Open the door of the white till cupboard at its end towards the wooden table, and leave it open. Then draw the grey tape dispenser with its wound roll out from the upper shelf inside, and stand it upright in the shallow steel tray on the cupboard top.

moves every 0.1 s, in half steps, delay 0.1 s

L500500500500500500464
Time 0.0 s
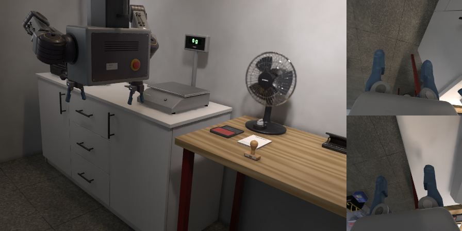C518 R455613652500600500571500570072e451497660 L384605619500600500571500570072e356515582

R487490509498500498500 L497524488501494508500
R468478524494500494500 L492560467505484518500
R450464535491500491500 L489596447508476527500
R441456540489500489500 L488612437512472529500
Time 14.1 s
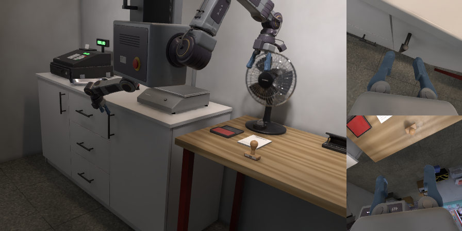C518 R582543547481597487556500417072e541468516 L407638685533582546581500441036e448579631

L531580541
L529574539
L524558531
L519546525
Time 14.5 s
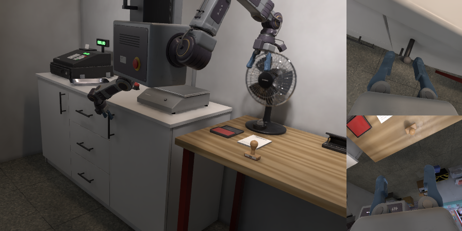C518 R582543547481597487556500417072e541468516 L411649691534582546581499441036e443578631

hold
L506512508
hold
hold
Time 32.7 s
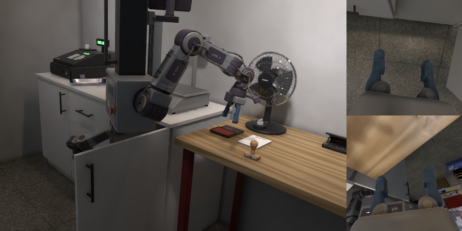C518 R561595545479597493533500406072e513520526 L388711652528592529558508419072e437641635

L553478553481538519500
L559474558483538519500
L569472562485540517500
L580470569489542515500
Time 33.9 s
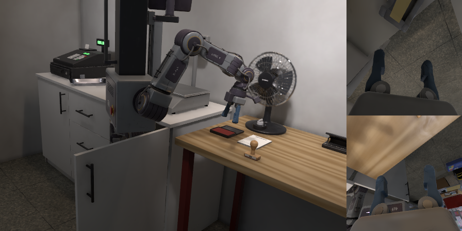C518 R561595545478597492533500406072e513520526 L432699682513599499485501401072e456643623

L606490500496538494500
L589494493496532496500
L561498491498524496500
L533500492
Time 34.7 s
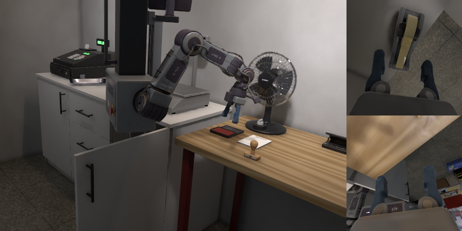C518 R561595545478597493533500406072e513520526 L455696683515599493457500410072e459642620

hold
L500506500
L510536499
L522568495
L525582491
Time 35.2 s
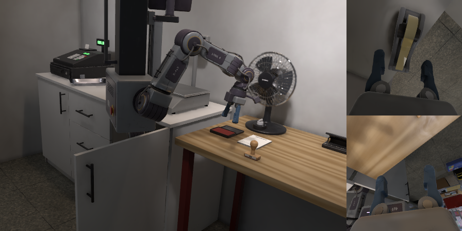C518 R561595545478597493533500406072e513520526 L456699683515599493457500410072e459643620

L521578489e459506510
L512562493
L508550494500500498500
L504530498
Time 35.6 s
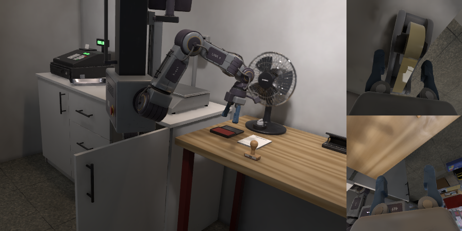C518 R561595545478597493533500406072e513520526 L460713681515599492457499410072e451644622

hold
L502504500
hold
hold
L500500500500500500483
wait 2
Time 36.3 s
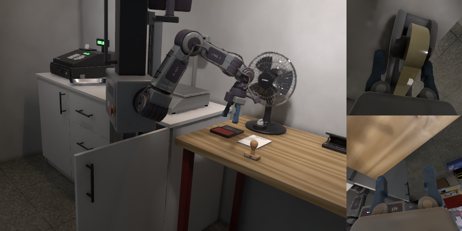C518 R561595545478597493533500406072e513520526 L460715681516598492457500410072e450644622

hold
hold
hold
L502496502
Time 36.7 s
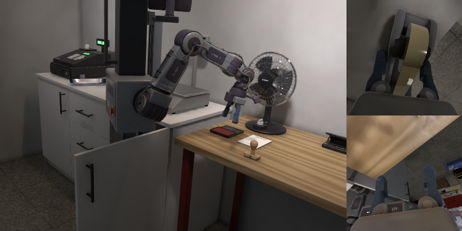C518 R561595545478597493533500406072e513520526 L460715681516598492457500410064e450644622

L502482502
L496466500
L468460492500494500500
L433464482500488500500
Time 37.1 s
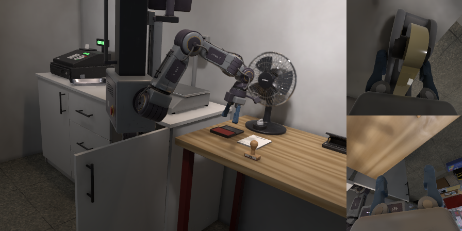C518 R561595545478597493533500406072e513520526 L460713681516598492457500410064e451644621

L397472472500484500500
L376476467500480502500
L366476464500480502500
L364476464498478502500
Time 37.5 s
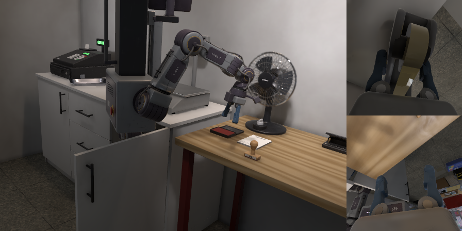C518 R561595545478597493533500406072e513520526 L446708677517598494464501407064e455643618

L364474464498478502500
L364472464498476502500
L362470466500476502500
L364466470500476500500
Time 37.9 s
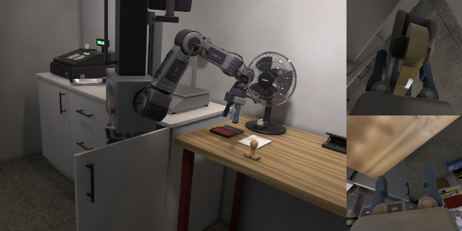C518 R561595545478597493533500406072e513520526 L424704671517598496477500403064e456643623

L363462476500476500500
L363456482500474500500
L365450484500470502500
L365446482500468502500
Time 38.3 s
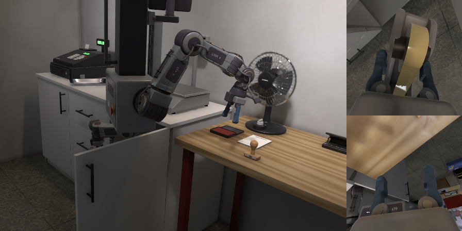C518 R561595545478597493533500406072e513520526 L401699666518598498491500400064e448643632

L365448476500464502500
L366452468500460502500
L366456460500456502500
L369460452500454502500
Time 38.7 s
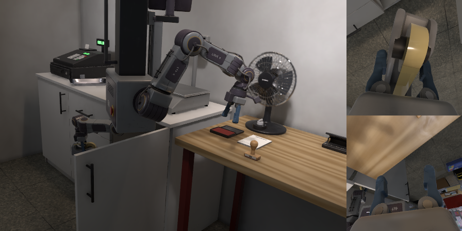C518 R561595545478597493533500406072e513520526 L380691661518598502511500401064e433640636

L371462448500452502500
L373464447500452502500
L385466451500456502500
L400470456500464502500
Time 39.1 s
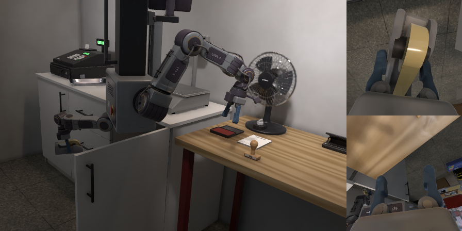C518 R561595545478597493533500406072e513520526 L356685652516598507540500408064e412632633

L420476465500470502500
L439482472500478502500
L461486484500486502500
hold
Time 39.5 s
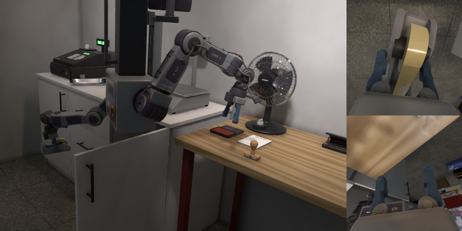C518 R561595545478597493533500406072e513520526 L344683646515598510554500416064e404626631

hold
hold
hold
hold
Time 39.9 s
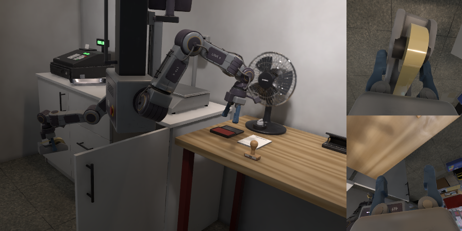C518 R561595545478597493533500406072e513520526 L342682645514599510556500417064e402625630

hold
hold
L496496500
hold
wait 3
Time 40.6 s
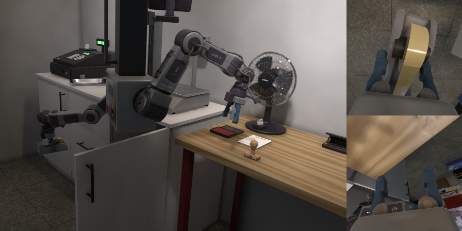C518 R561595545478597493533500406072e513520526 L342682645514599510556501417064e402625630

R500498500 Le494492496
R500492500 L498490502
R500484500e500484500 L498480500e496480496
R498474500e500472500 L498468500e498472500
R498462502e500460500 L498458502e498458500
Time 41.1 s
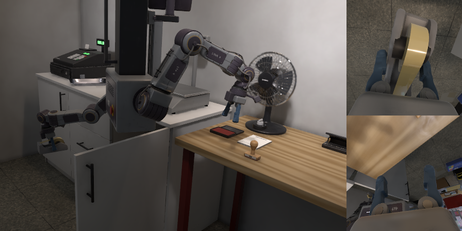C518 R561594545478597493533500406072e513519526 L342681645514599510556500417064e401623630

R498454502e500452500 L500448502e500452500
R500444502e498448500 L500440502e500448502
R500436500e496444500 L500430500e502448502
R500436500e496444500 L498432500e502446504
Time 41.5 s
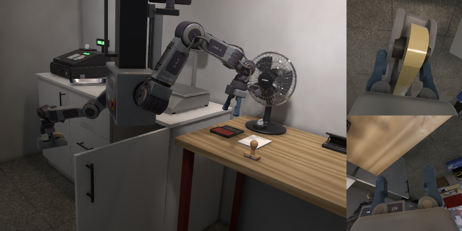C518 R561586545478597493533500406072e513512526 L342673645514599510556500417064e401616630

R500440500e498444500 L498436500e500446502
R500446500e500446500 L498444500e500444502
R500448500e502446500 L498444500e500444500
R498446500e500446500 L498442500e500444500
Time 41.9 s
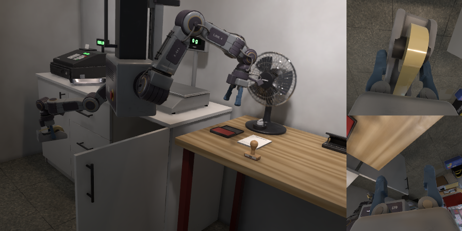C518 R561576545478597493533500406072e512502526 L342663645514599510556501417064e401607630

R498444502e500446500 L498440502e500446502
R498446502e500446500 L500442502e500446500
R500446502e500446500 L500442500e500446500
R500448500e502446500 L500444500e500444500
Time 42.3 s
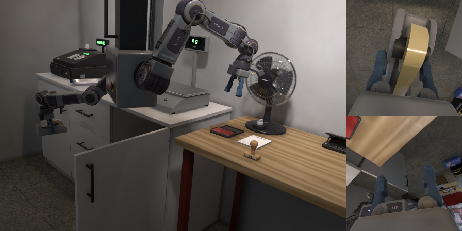C518 R561567545478597493533500406072e512493526 L342654645514599510556501417064e401598630

R500446500e500444500 L498442500e500444502
R500444500e500444500 L498440502e500444502
R500444500e500444500 L498440502e500444502
R500444500e500444500 L498440500e500444500
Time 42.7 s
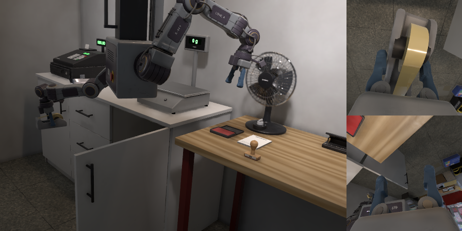C518 R561558545478597493533500406072e512484526 L342645645514598510556501417064e402589630

R500446500e500444500 L498442500e498444500
R498446500e500446500 L498440500e498444500
R498448502e500446500 L498444500e498446500
R498448502e500446500 L500444500e500446500
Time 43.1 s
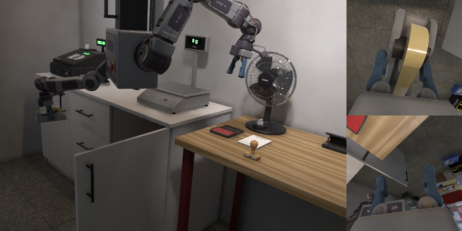C518 R561549545478597493533500406072e512475526 L342635645514599510556500417064e401579630

R500448500e500446500 L500444500e500446500
R500448500e500446500 L500442500e500446502
R500446500e500446500 L498442502e500446502
R500444500e500446500 L498440502e500446502
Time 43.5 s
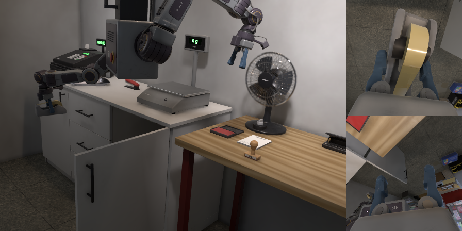C518 R561540545479597493533500406072e512466526 L342626645514599510556500417064e402571630

R500446500e500446500 L498442502e498444502
R500446500e500446500 L498442500e498444500
R498448502e500446500 L498444500e498444500
R498448502e500446500 L498444500e500446500
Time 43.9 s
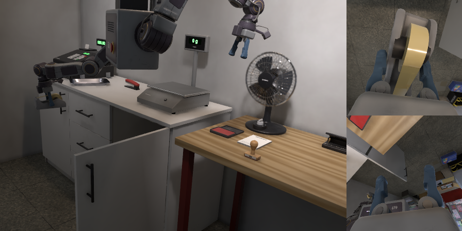C518 R561531545479597493533500406072e512457526 L342617645514599510556500417064e401561630

R498452502e502448500 L498448500e500446500
R500460500e504450500 L500456500e498446500
R500470500e504462500 L500466500e498456498
R500480500e502476500 L498476500e498472500
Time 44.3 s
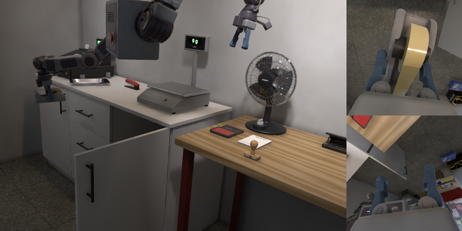C518 R561522545479597493533500406072e512448526 L342609645514598510556500417064e401552630

hold
hold
hold
hold
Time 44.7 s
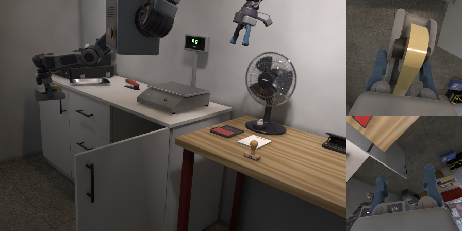C518 R561520545478597493533500406072e513445526 L342607645514599510556500417064e401549630

hold
B499504500
B497513498
L498494504 B494524497
B492536495
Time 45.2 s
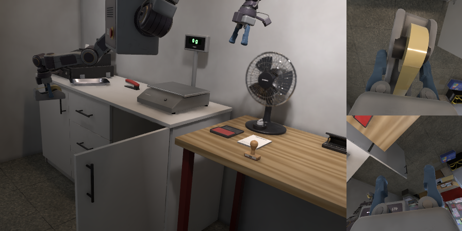C518 R559520547479597493533500406072e512445527 L340607647514598510556500417064e400549631

B489546494
B487554493
B486560492
B485565491
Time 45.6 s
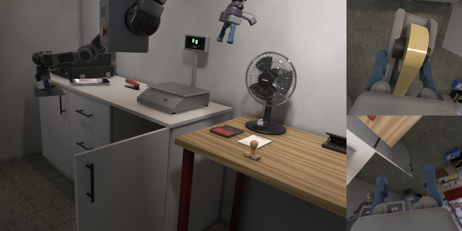C518 R546520565478597493531500405072e498445547 L329607670514599510554500416064e389549654

B484567491
B484568491
B485567492
R500500500 B485564492
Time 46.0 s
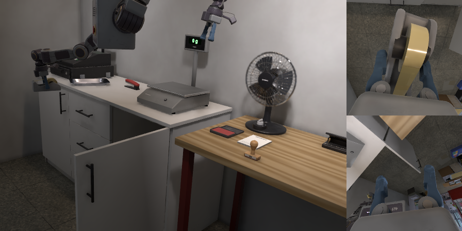C518 R532520584478597494529500404072e486445564 L318607694514599509552500415064e379549673

B486558492
B488550493
B490542494
B493532496
